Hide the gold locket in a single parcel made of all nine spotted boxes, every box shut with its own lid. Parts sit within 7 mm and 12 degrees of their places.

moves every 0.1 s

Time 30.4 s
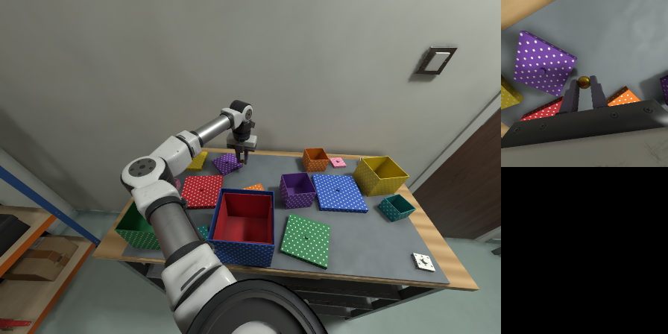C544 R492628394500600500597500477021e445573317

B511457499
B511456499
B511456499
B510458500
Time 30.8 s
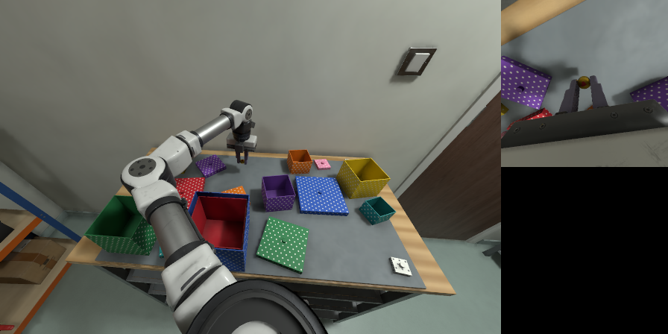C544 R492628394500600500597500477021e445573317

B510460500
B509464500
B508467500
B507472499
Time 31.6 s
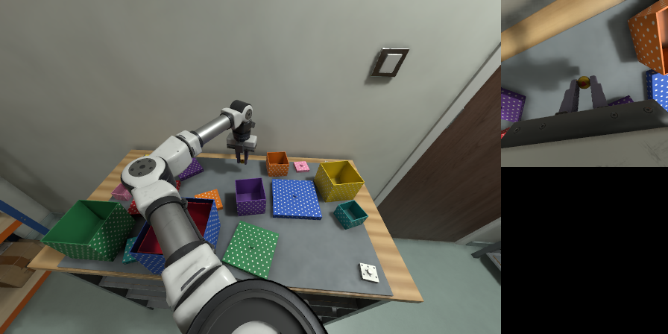C544 R492628394500600500597500477021e445573317

hold
hold
hold
hold
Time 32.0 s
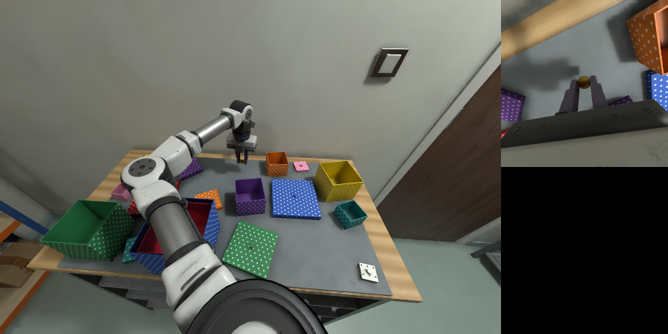C544 R492628394500600500597500477021e445573317

R512494501500501500500
R525487501
R539481502500503500500
R546481503500504500500
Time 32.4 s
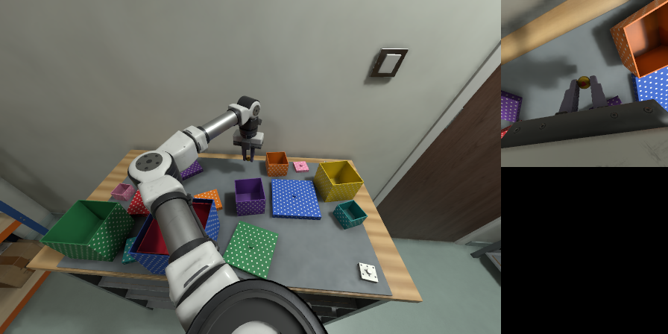C544 R501623394500600500597500475021e450571321

R551484503500504500500
R554489503500504500500
R555494503500505500500
R555497503500505500500
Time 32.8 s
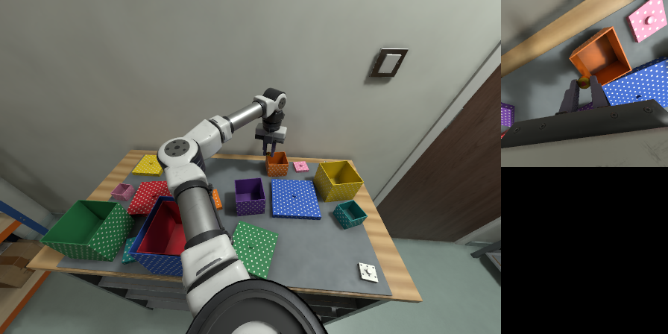C544 R523618396500600499595500469021e463568328

R555500503501505500500
R555501503501505500500
R555504503500505500500
R555506503500504500500
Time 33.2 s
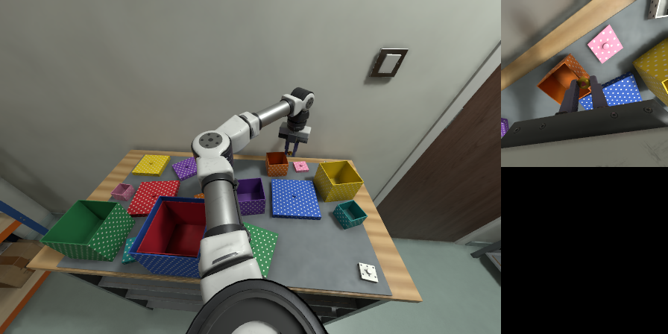C544 R546619397500600500593500463021e481568335

R555510502500504500500
R554513502501505500500
R553516502501505500500
R552517503500504500500
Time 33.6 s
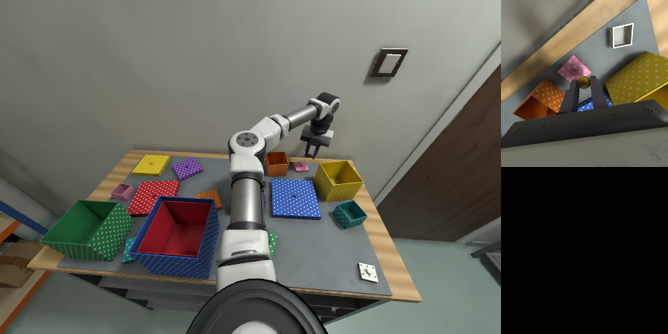C544 R568624398500600500590500457021e501570337

R550516503500503500500
R546515502501503500500
R536512501
R526508501
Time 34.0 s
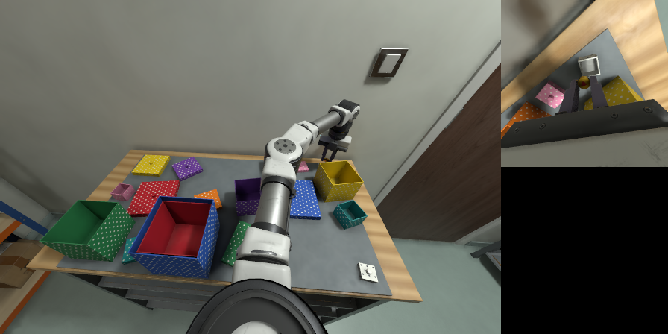C544 R587630399500600500588500453021e523574335

R513504501
R505501500
hold
hold
hold
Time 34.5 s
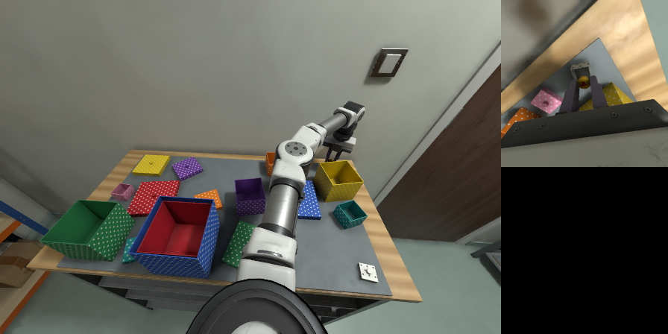C544 R590630399500600500588500453021e527575334

R499505502
R499511504
R499514504499500500500
R500512502499500500510
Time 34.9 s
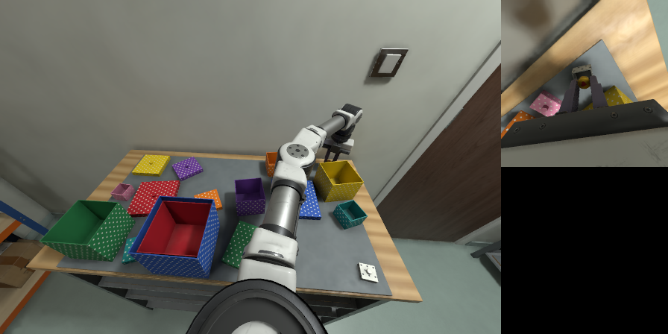C544 R590634400500600500588500453021e529577334

R500507500500500500507
R500503500
hold
hold
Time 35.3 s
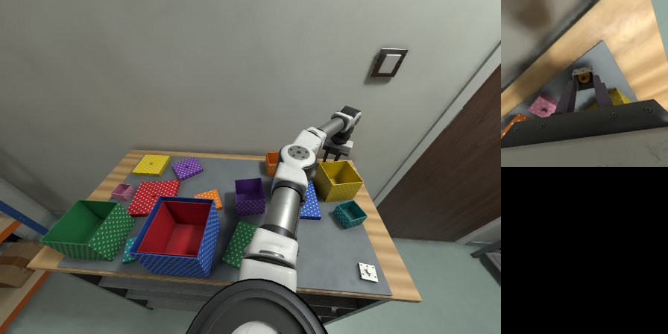C544 R590635400500600500588500453029e529577334

hold
hold
hold
R499502500500500500479
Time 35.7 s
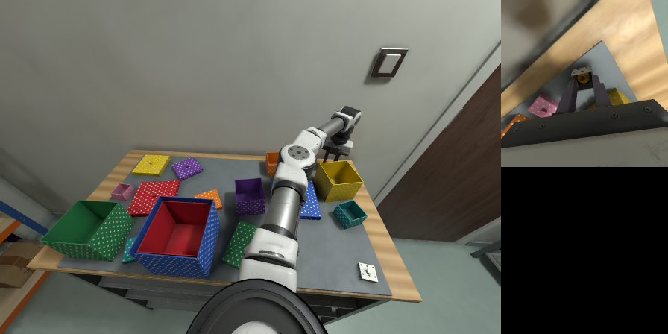C544 R590635400501600500588499453022e529577334

hold
R499502501
hold
R500503501
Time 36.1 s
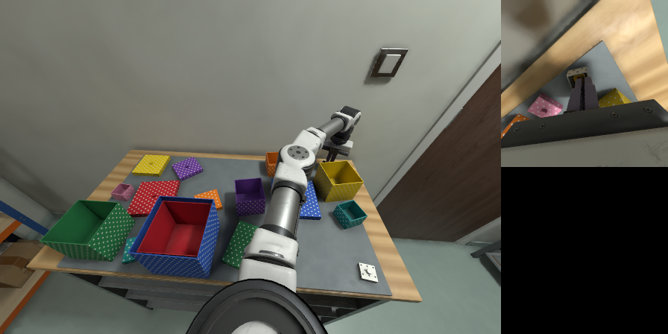C544 R590636400501600500588499453004e529577334

R500506501
R500507501
R500508501
R500509501500500501513
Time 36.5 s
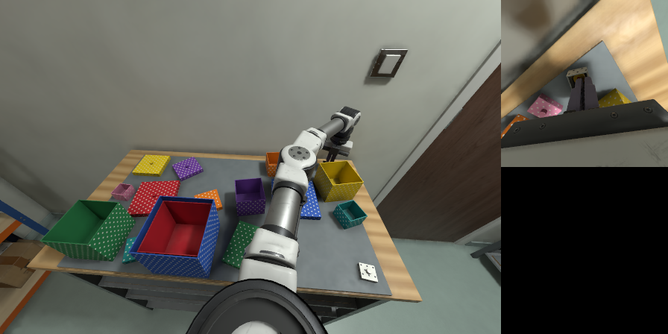C544 R590636401501600500588499453004e530578334

R499508501
hold
hold
hold
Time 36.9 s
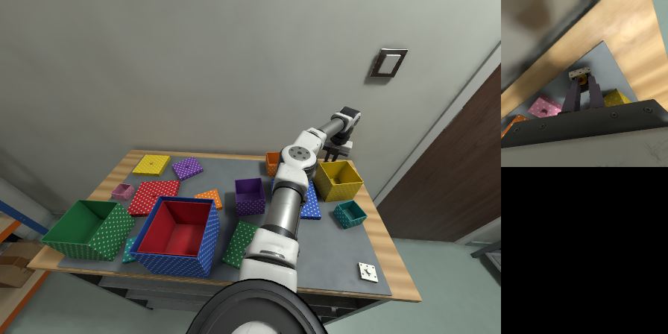C544 R590636401500600500588500453016e530578334

R500506500
hold
hold
hold
R500501500
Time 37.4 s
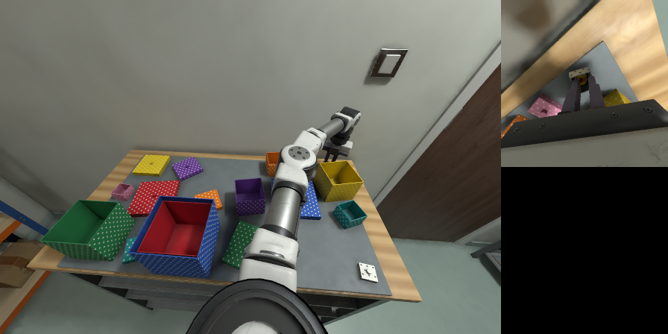C544 R590636401500600500588500453016e530578334

R500496500500500500491
R499496501500498500500
R498497502500495500500
R499499502500493500500
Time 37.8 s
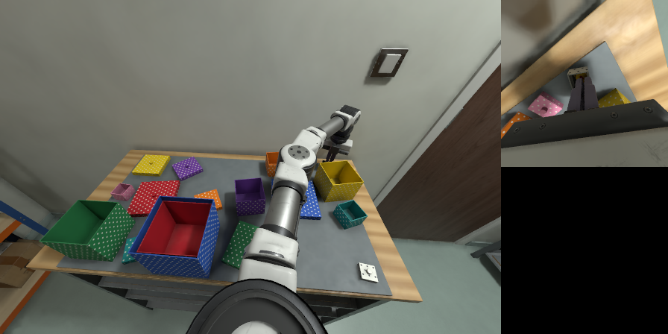C544 R590635401501600500590499457003e529577334

R499500502500494500500
R499500501500496501500
hold
hold
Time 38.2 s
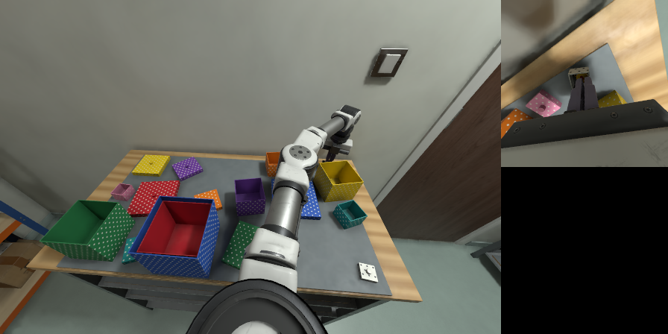C544 R590635401500600500592500461003e530577333

R496499503499505499500
R494499504499509499500
R495500503499507500500
R498502501499503500500
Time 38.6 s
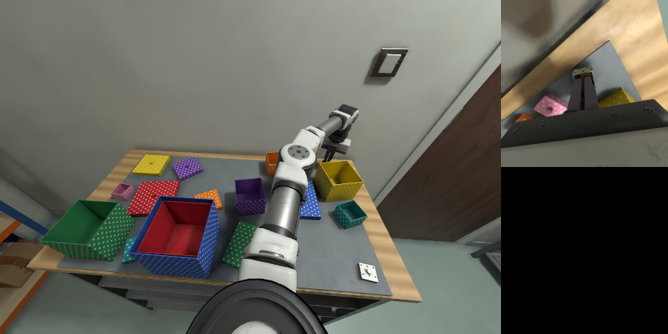C544 R588635402500600500588500453003e529577334

R500506500
R500508499
R499507499
R499505500499500500514
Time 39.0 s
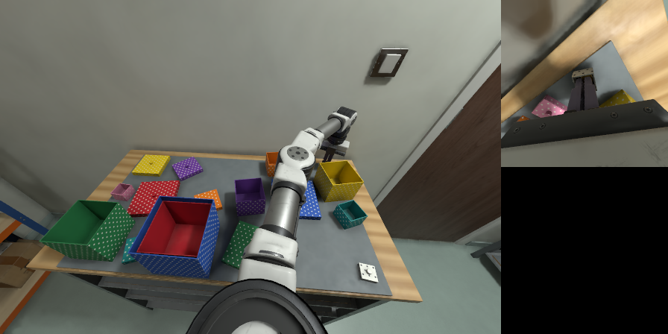C544 R588637402500600500588500453003e529578334

R500502500500500500500
hold
hold
R500499499
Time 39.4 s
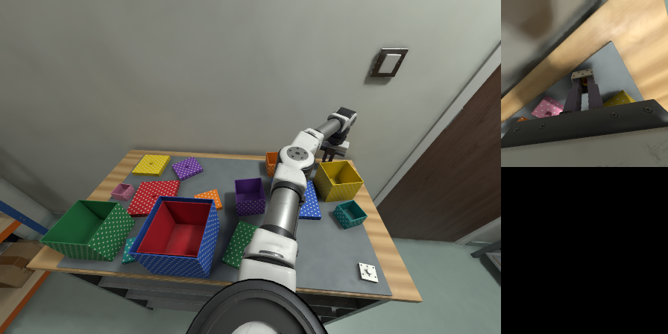C544 R588638402500600500588500453012e529578334

hold
hold
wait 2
R496487499
R490474499
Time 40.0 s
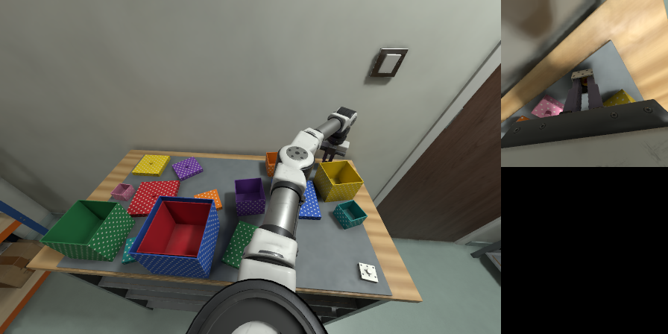C544 R587636402500600500588500453012e527577334

R475466496500499500500
R461469493500498500500
R451472491500497500500
R448474491
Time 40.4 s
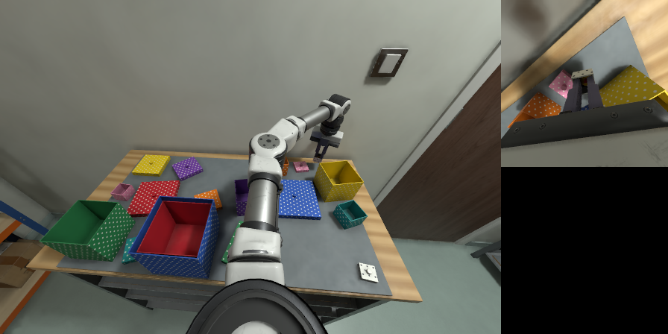C544 R573623399500600501589500455012e508570337

R447476490499497500500e442492498
R446480489499497500500e443495494
R445486489499497500500e444493490
R443490489500497500500e446494488
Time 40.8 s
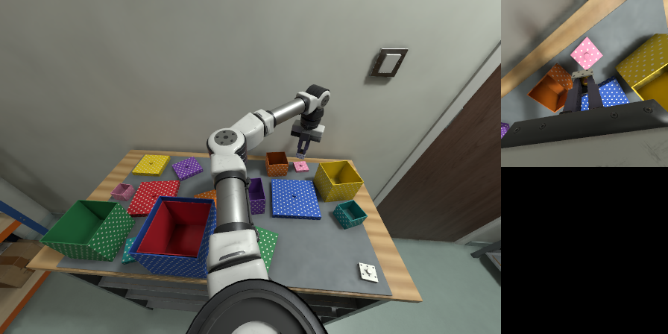C544 R551615395500600500591500458012e484567335

R442494489499497500500
R443497489499497500500
R443499489
R443500489500498500500
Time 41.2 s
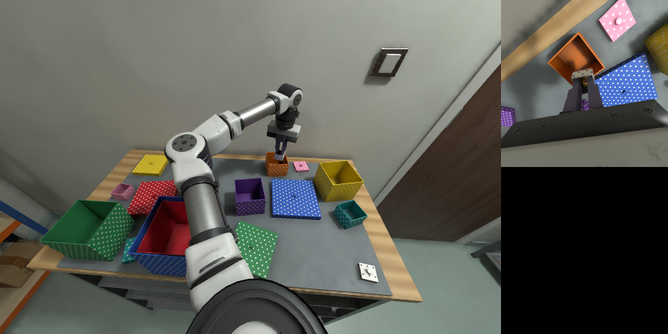C544 R528614390500600500592500461012e463566328

R443501489500497500500
R443501489499496500500
R443501489499497500500
R443502489500497500500
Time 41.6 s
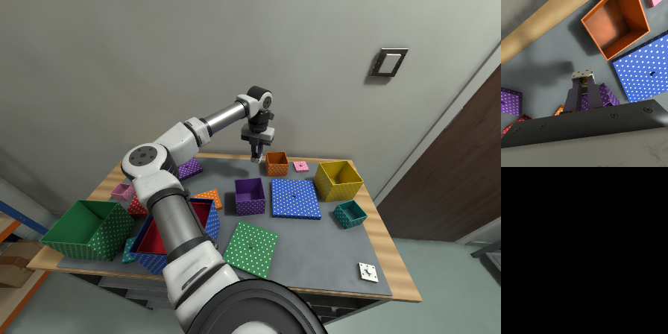C544 R504614386500600500594500465012e446566317

R443503488500497500500
R443503488
R444503489499497500500e473505471
R444503489500497500500e475507471
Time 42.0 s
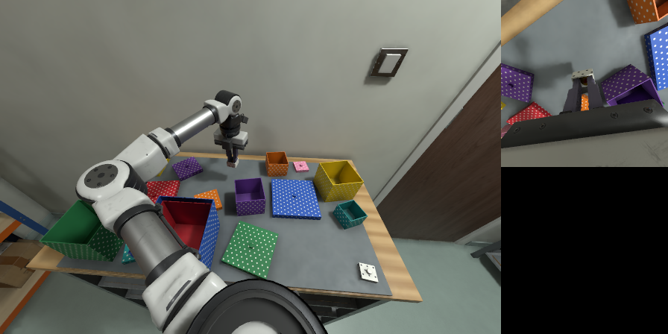C544 R481615381500600500595500469012e433568305

R443504489500497500500
R443504488500497500500
R443504489499497500500
R443504489499497500500
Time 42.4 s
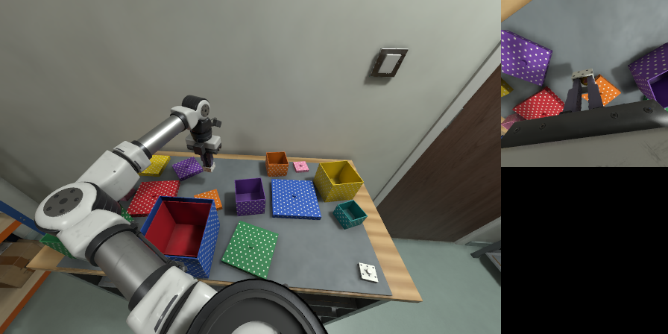C544 R457617376501600500596499473012e424570293

R443504489
R443504488500497501500
R444503488500497501500
R444503488500497500500
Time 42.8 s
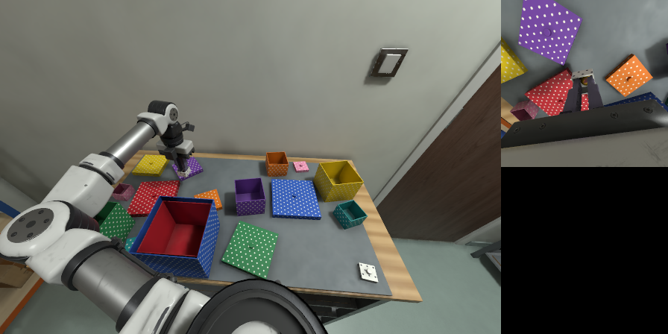C544 R434619372500600500597500477012e420570283

R444504489500497500500
R443504489500497500500
R444504489500497500500
R444504488500497500500
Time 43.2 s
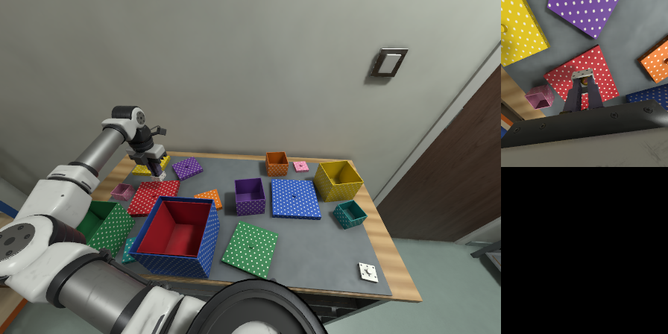C544 R410620367501600500598499481012e417571278

R444505488
R444505488500499500500
R446505489
R450506490
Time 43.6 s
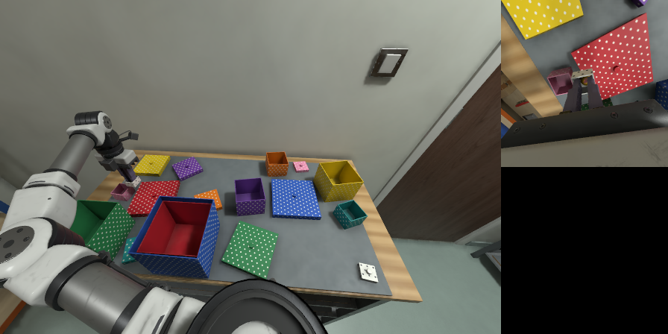C544 R387622362501600500599499483012e417572278

R461508493
R474509495499500501500
R488506498
hold
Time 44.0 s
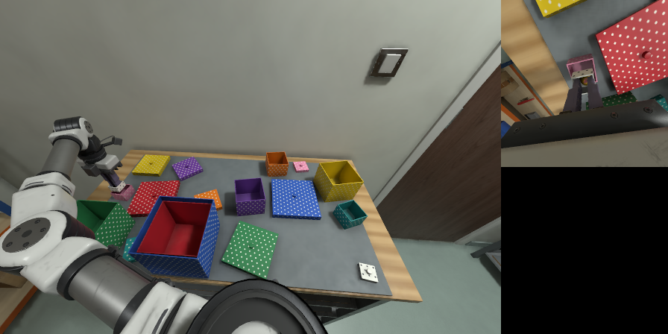C544 R375625360500600499599499483012e419573281

hold
R500500500
hold
hold
R500502503
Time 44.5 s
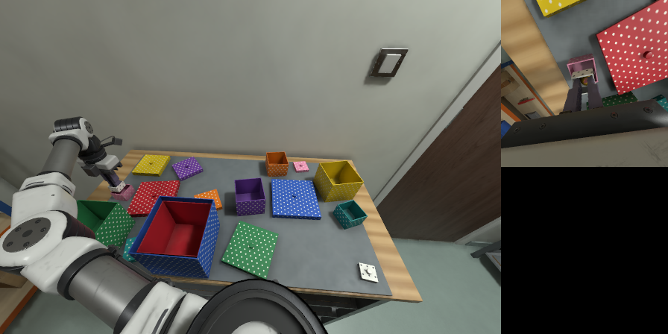C544 R375625360500600500599500483012e418573281

R499506505500499500500
R500516505
R500524502
R500526500
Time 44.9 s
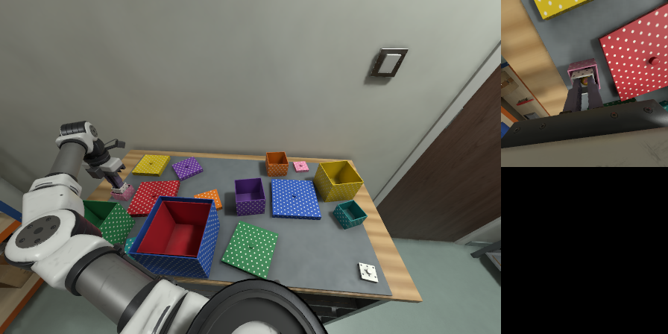C544 R375630362500600500599500484012e419576283

R500523499
R500515500
R500507500500500500494
hold
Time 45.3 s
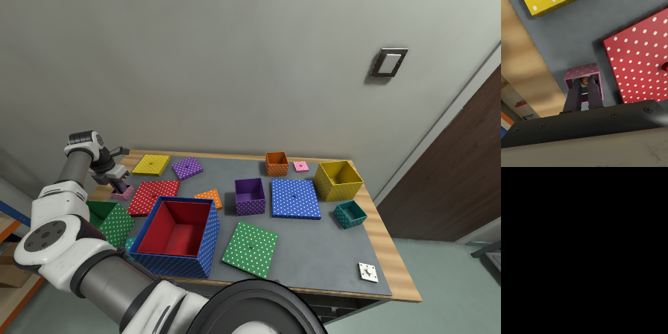C544 R375637361500600500599500484012e419579283

R500500500
hold
hold
hold
hold
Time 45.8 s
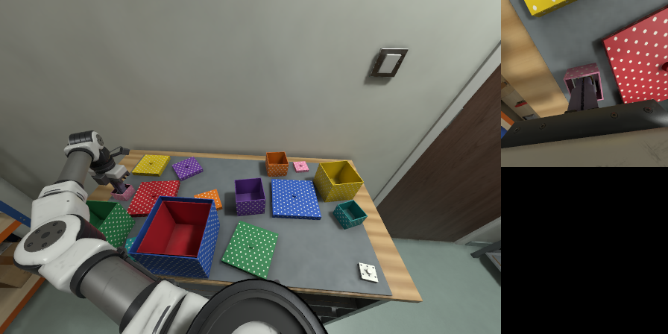C544 R375637361500600499599500484002e419579283

R500485500
R503471500
R519465497501500500500
R537470494501500500526e490489472
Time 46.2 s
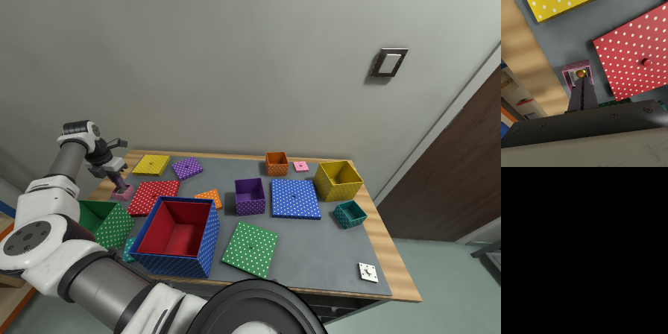C544 R380626361500600500599500484002e418574280

R549477491e489494471
R554481491500501500500
R555483491
R556485490
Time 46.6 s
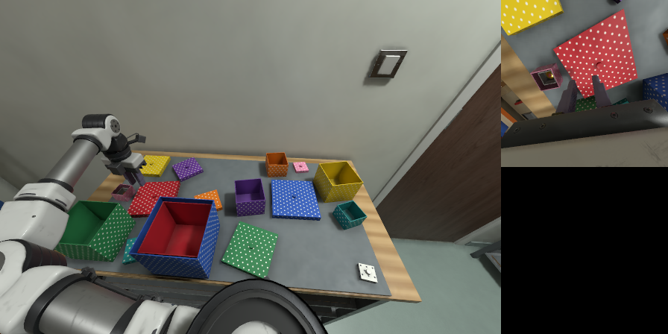C544 R402620357499600500599501483028e414572269

R556484489
R556485488
R555485488500501499500
R555484488
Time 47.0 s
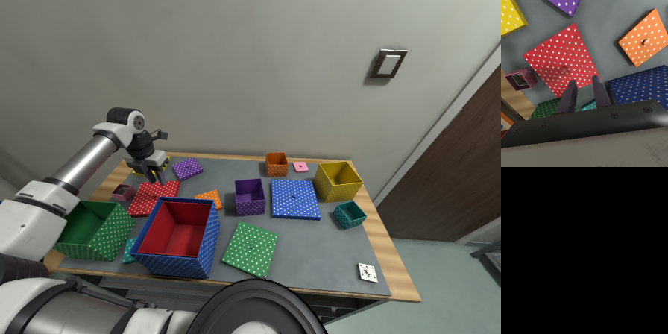C544 R425613352500600500598500482028e414569264

R555484487
R555484487500500500500e503482500
R555484486e505473500
R556484486500501499500e505476502
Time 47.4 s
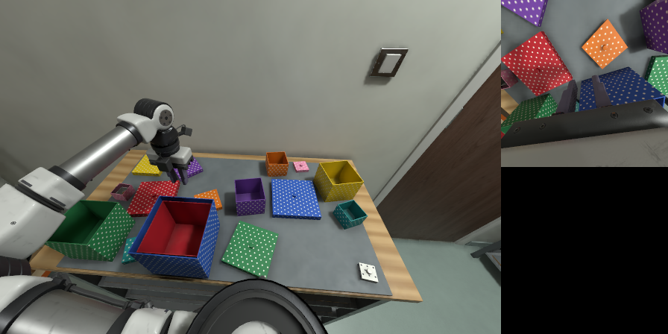C544 R447606346499600500598501482028e415561263

R556484485
R555485485500501499500
R555485484
R555486484
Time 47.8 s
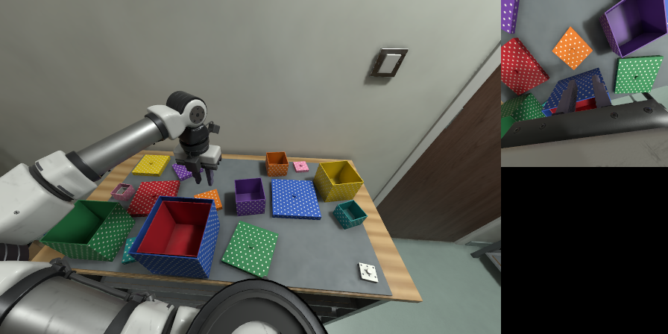C544 R470600339500600500598500481028e417554266

R555491483
R555498483500501499500
R555506482e509499528
R554512482e510502531
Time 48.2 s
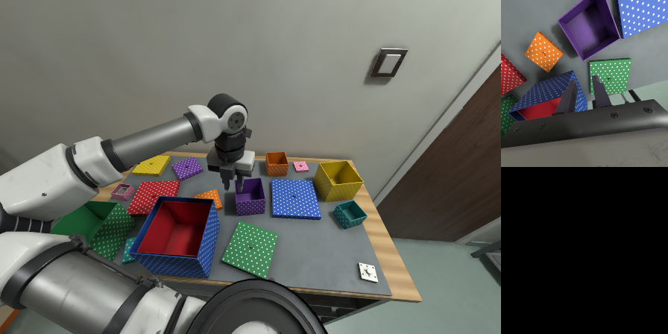C544 R492601332500600500598500480028e421550275

R553515481500501500500
R553516481
R553516480
R553516480500501499500e525495540
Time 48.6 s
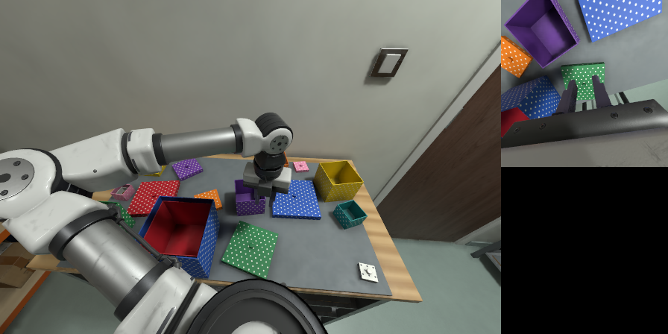C544 R514607324499600500598501479028e428547289

R552516479e529501544
R552516478e535503546
R552516478e540512550
R552516477e546510548
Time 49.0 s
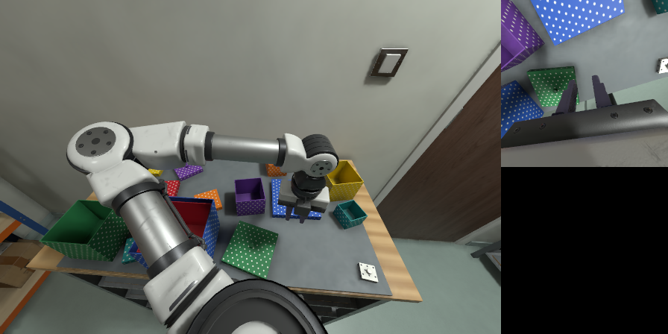C544 R535614315500600500598500479028e443548309

R552516477500501499500e552503543
R551516477e557496536
R551516476e561497532
R551516475e564499528
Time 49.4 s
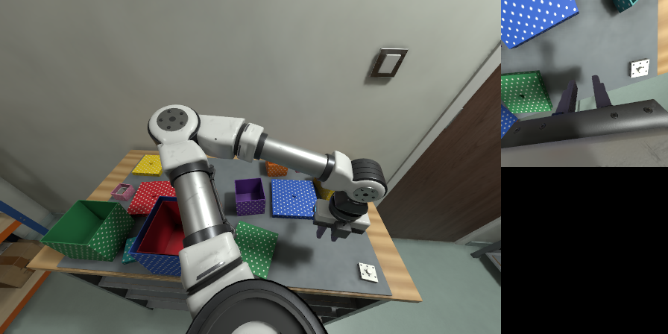C544 R556621305500600500598500478028e466548325

R551516474e566500523
R550516475e567502517
R548515475e565505512
R544514476500501499500
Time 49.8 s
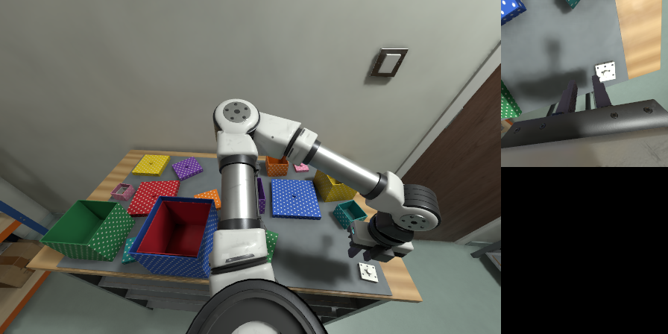C544 R576627295500600500598500478028e493549332

R535511480
R525508486
R513504493
R504502498500500500500
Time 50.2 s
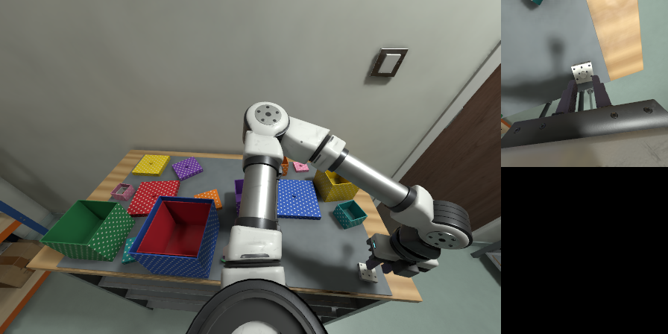C544 R585630290500600500597500477028e508550333

hold
hold
R499507501
R498514501500499500500
R498518501
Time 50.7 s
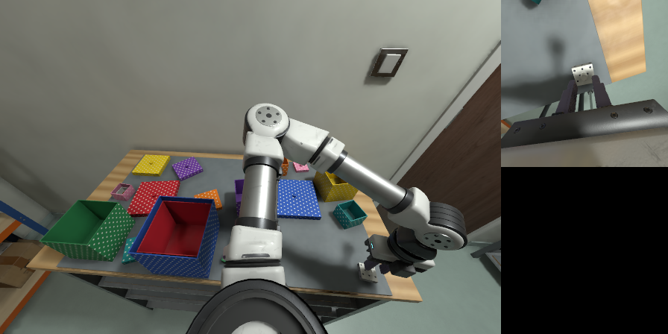C544 R584633290500600500597500478028e509552334

R499518500500500500472
R500512500
R500506500
hold
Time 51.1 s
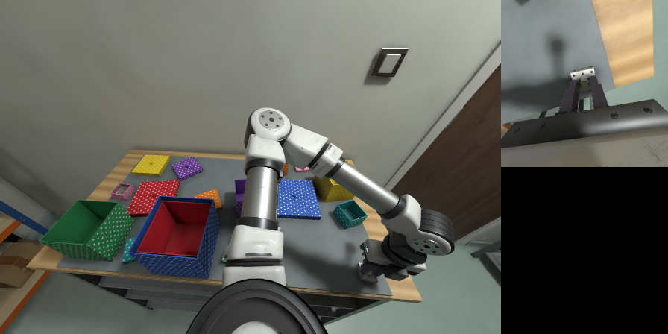C544 R584638290500600500597500478014e510554334

hold
hold
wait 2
R494489503
R487477508
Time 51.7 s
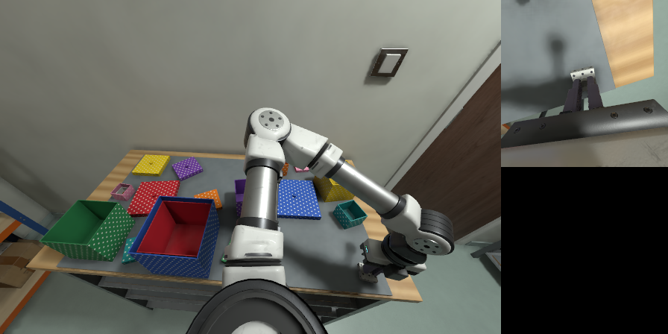C544 R583636291500600500598500478012e508553334

R473473515
R461476521
R453478525500499500500
R451479525e433495485
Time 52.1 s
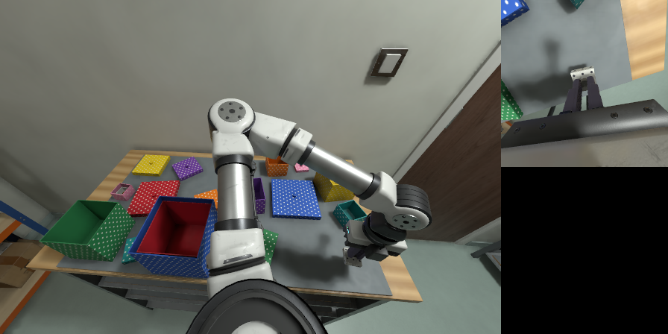C544 R569626298501600500598499478012e487547331

R451481525
R451481524
R450481524
R450481523500499501500
